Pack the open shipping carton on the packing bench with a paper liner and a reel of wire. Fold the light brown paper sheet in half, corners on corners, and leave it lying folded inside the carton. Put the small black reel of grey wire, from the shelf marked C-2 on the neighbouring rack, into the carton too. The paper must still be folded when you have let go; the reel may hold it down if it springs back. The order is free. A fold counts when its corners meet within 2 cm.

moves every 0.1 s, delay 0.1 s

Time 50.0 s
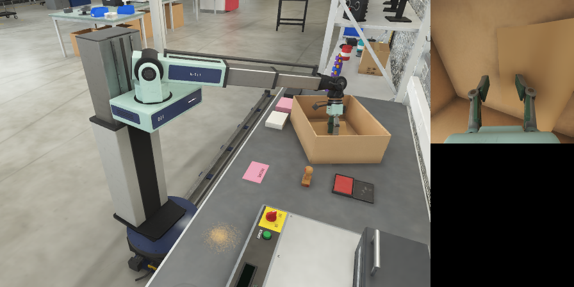C533 R643683550500592460500540592052e619627569

R500498503484500500500
R501499502490500500500
hold
hold
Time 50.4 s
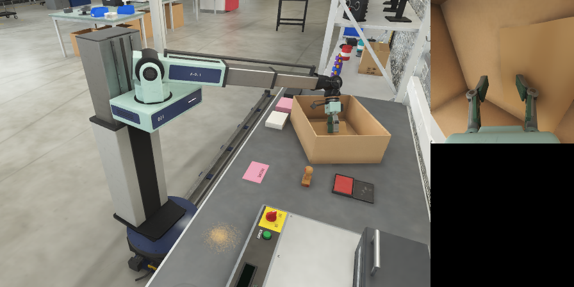C533 R643682551500582443500557582056e619631578

hold
hold
R500502501500500500497
R500503503
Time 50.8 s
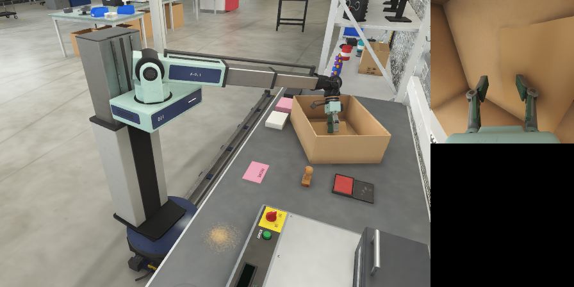C533 R643682551500582442500558582056e619631579

R500504505
R500504506500500500482
R500504506
R500504506500500500486
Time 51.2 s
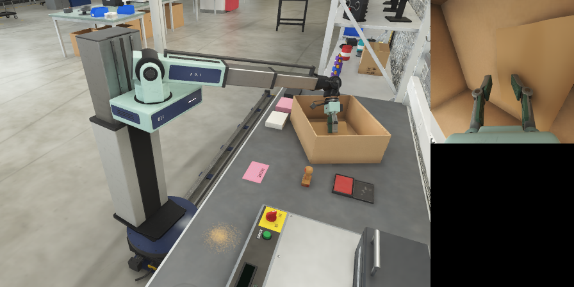C533 R643683552500582442500558582037e619632580

R500504507
R500504506500500500491
R500504507
R500504505501500500493
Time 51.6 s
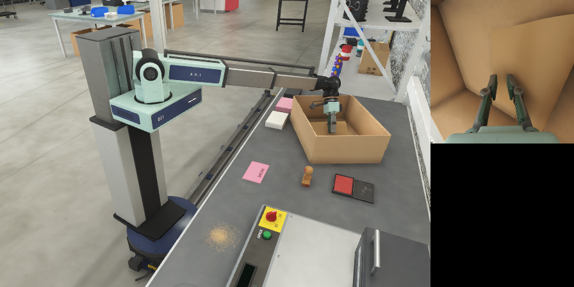C533 R643684554500582442500558582020e619633581

R500504503507500500500
R500503500514500500500
R500502498519500500500
R500502496522500500500
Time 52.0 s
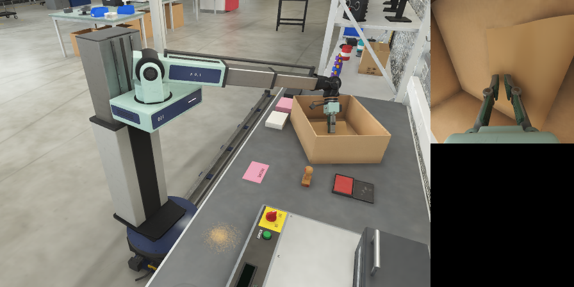C533 R643685555500586449500551586013e619632580

R500502496523500500500
R500502496523500500500
R500502496523500500500
R500503496523500500500
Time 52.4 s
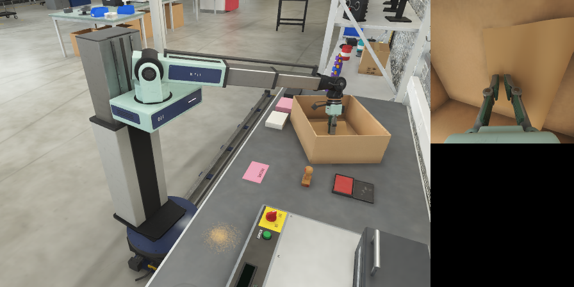C533 R643685554500596470500530596013e619627569

R500503496523500500500
R500503497522500500500
R500503497516500500500
R500502499510500500500
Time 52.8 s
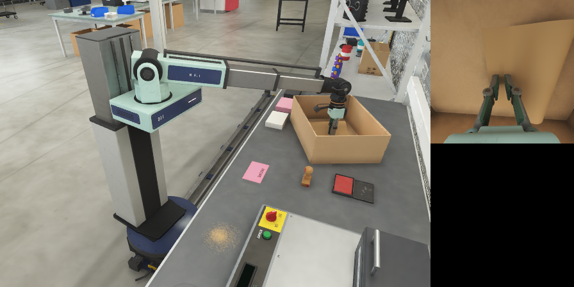C533 R643686553500600494500506600013e619625556

hold
hold
hold
hold
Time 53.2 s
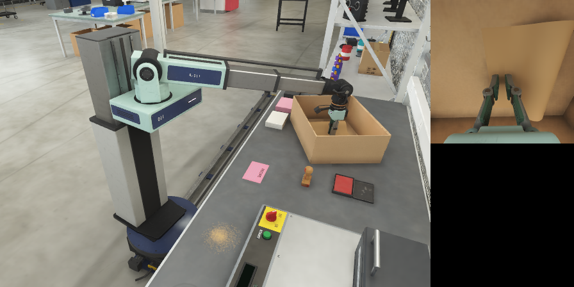C533 R643686553500600500500500600013e618625551

R500500502508500500503
R500499503516500500515
R500498504523500500500
R500497504526500500526
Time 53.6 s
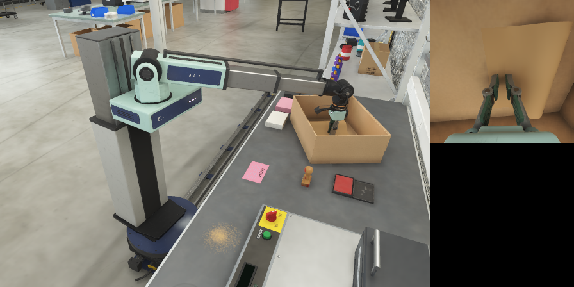C533 R643685553500600509500491600018e618625548

R500496504527500500500
R500496504526500500513
R500497508520500500500
R501499509512500500517
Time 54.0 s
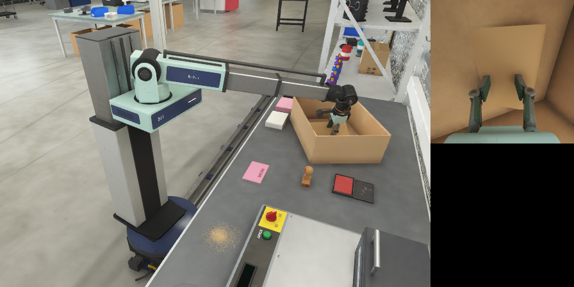C533 R643684555500594535501465594052e618626536

R500500512
R500502512502500500517
R500502513
R500503513499500500514
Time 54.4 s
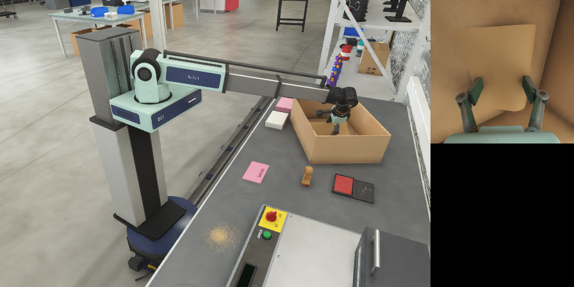C533 R643683558500591542500458591080e618627534

R501505512494500500500
R501507509488500500500
R501509506483500500500
R500510504481500500500
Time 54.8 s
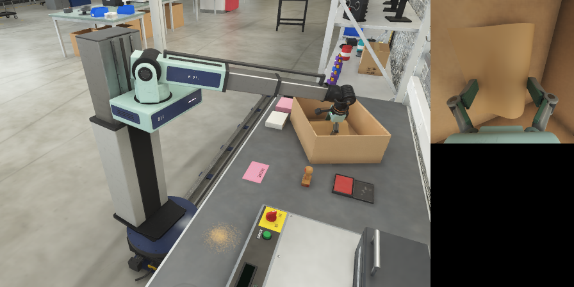C533 R643685561500594535500465594093e618627539

R500510504480500500500
R500510503480500500500
R500511502479500500500
R500511501480500500500
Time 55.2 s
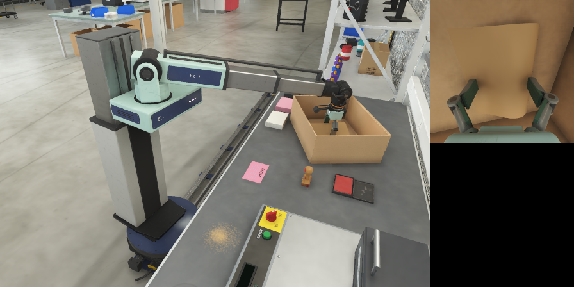C533 R643687562500599515500485599093e618627550

R500510501485500500500
R500508500
hold
hold
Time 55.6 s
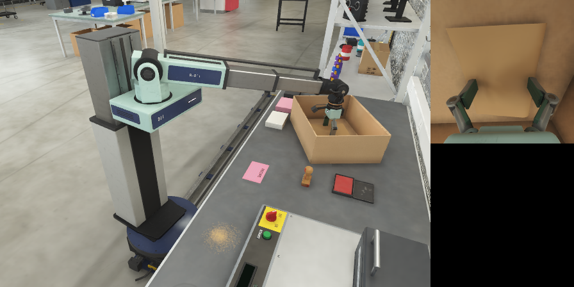C533 R643689563500600500501500600094e618628559

R500504500
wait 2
R500494500
R500482500
R500465500
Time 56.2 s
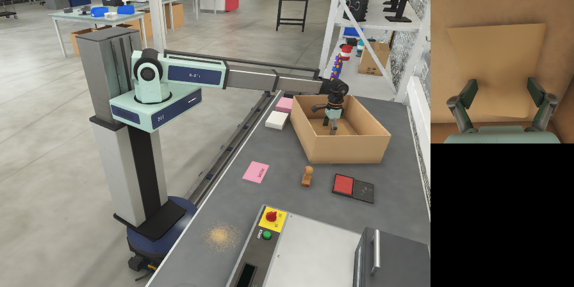C533 R643689563500600500501500600093e618628560

R500450499
R500439499
R500432499
R500437500
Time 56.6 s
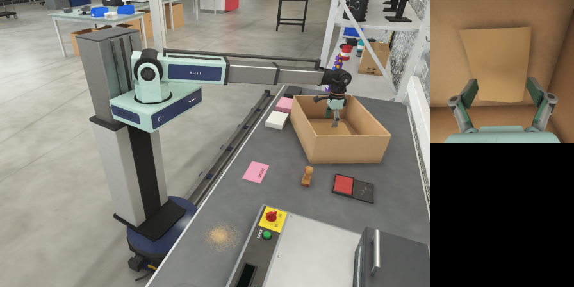C533 R643674562500600500501500600092e618617560

R500457500
hold
hold
hold
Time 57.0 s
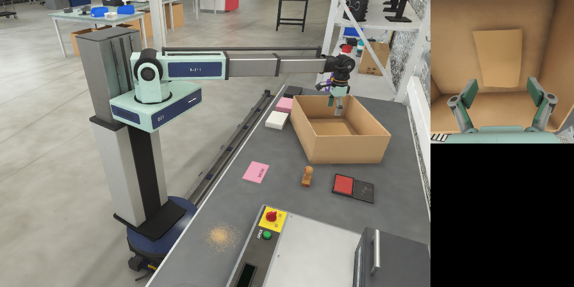C533 R643661562500600499501501600092e618603560

hold
hold
R500482500
R499463500
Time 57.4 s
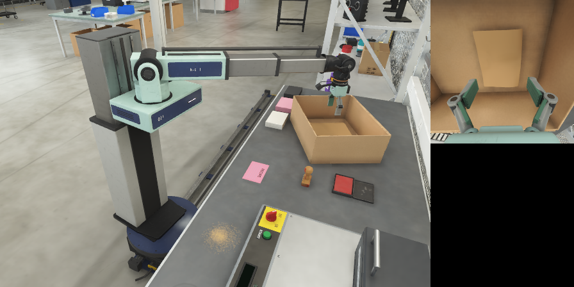C533 R643661562500600499501501600092e618603560

R499443500
R499436500
R500450500
R500470500
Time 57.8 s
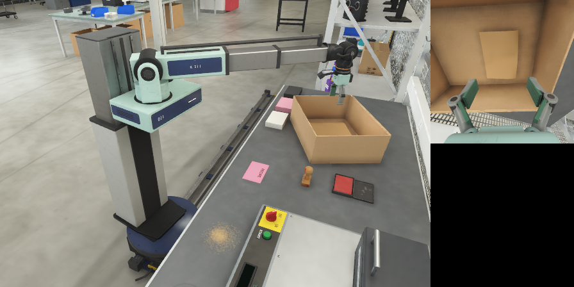C533 R643645562500600499501501600092e618591560

hold
hold
R500499500
hold
R497500501499498499500
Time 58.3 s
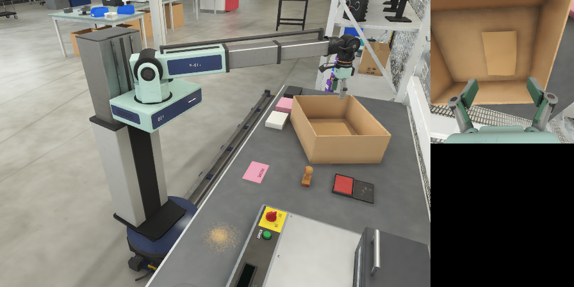C533 R643639562500600499501501600092e618584560

R477501504494487497500
R455501507487474495500
R435500508481462494500
R427497507478457493503
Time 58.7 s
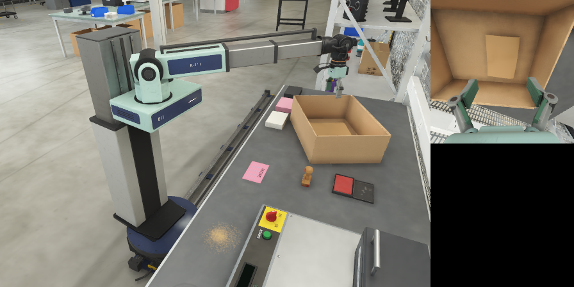C533 R636640564504600493486508599092e612584563

R426495503476455494500
R427494501474455496504
R431496500473455497500
R435501501472456499500
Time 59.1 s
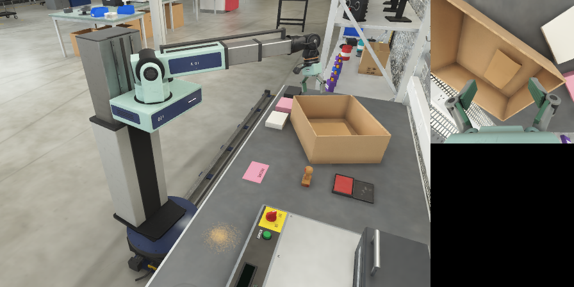C533 R613638565519594473444533576096e582586573

R440508502472457503500
R443516504471458507500
R447523507470459510500
R450529509469459512500
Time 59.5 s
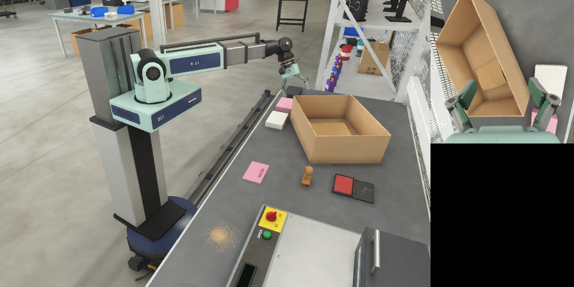C533 R594641566532585458417547531096e555592580

R453532510469460513500
R455532510468461514500
R456530509468462514500
R457526509468462515500
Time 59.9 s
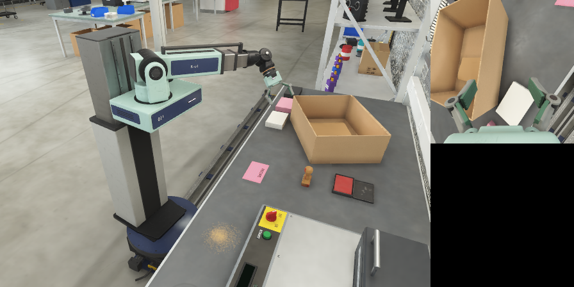C533 R580651569542573447410536478096e535605587

R458523508467462515500
R461519508469464514500
R471513506477474510500
R483507503487485506500
